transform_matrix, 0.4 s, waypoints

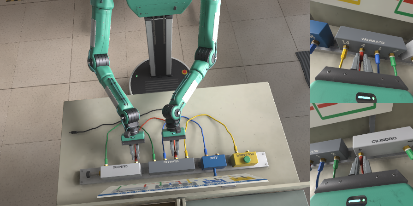R 791 -186 71, 82 3 -57, 4 -100 0, 13. L 786 11 66, 82 1 -58, 1 -100 0, 12. Base. Camera 1095 -60 1326, -42 -1 -91, 8 100 -4
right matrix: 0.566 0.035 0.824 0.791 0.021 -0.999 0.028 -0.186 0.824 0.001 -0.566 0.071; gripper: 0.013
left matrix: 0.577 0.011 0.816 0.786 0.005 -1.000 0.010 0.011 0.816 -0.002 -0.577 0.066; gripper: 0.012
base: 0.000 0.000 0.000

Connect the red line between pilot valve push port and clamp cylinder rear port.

right matrix: 0.550 0.036 0.835 0.803 0.020 -0.999 0.030 -0.186 0.835 0.000 -0.550 0.071; gripper: 0.000
left matrix: 0.562 0.009 0.827 0.799 0.005 -1.000 0.007 0.012 0.827 0.000 -0.562 0.067; gripper: 0.000
